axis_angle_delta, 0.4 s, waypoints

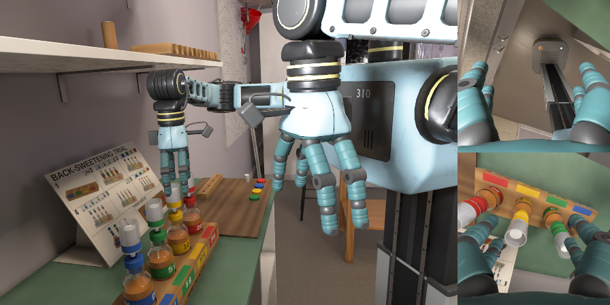R 473 -152 256, 0 1 -100, 18 98 1, 90, tips 18 -53 131, 19 53 131, -19 53 131, -19 -53 131. L 331 201 330, 0 0 -100, 0 -100 0, 112, tips 19 66 131, 19 -66 131, -19 -66 131, -19 66 131. Base. Camera 517 514 485, -24 -94 -25, -96 26 -6

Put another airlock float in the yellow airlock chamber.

right position: 0.4 2.3 -0.1; rotation: -0.56 -0.17 0.81 1.3; gripper: 9.0; thumb: 0.0 0.0 0.0; index: 0.0 0.0 0.0; middle: 0.0 0.0 0.0; ring: 0.0 0.0 0.1
left position: 0.0 0.0 0.0
base: 0.0 0.0 0.0
